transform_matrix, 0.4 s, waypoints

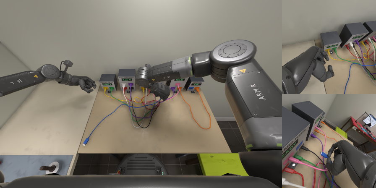R 459 -125 879, 9 -6 -99, -8 -100 5, 0, tips 17 37 106, 20 51 108, 7 45 63, -10 43 56, -22 42 51. L 482 287 912, -29 -61 -74, -94 3 34, 8, tips 18 -30 107, 18 -64 108, 7 -43 74, -10 -40 66, -21 -39 59. Base. Head 0 50. Camera 86 3 1384, 61 0 -79, 0 -100 0
right matrix: 0.993 -0.079 0.087 0.459 -0.073 -0.995 -0.061 -0.125 0.091 0.054 -0.994 0.879; gripper: 0.000; thumb: 0.017 0.037 0.106; index: 0.020 0.051 0.108; middle: 0.007 0.045 0.063; ring: -0.010 0.043 0.056; little: -0.022 0.042 0.051
left matrix: 0.183 -0.939 -0.291 0.482 -0.795 0.033 -0.606 0.287 0.578 0.342 -0.741 0.912; gripper: 0.008; thumb: 0.018 -0.030 0.107; index: 0.018 -0.064 0.108; middle: 0.007 -0.043 0.074; ring: -0.010 -0.040 0.066; little: -0.021 -0.039 0.059
base: 0.000 0.000 0.000
head: 0.001 0.873

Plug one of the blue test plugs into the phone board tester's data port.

right thumb: 0.018 0.045 0.102; index: 0.021 0.045 0.104; middle: 0.007 0.045 0.064; little: -0.021 0.042 0.051
left matrix: 0.183 -0.939 -0.291 0.482 -0.795 0.033 -0.605 0.287 0.578 0.342 -0.741 0.912; thumb: 0.017 -0.030 0.106; index: 0.017 -0.064 0.108; middle: 0.007 -0.043 0.073
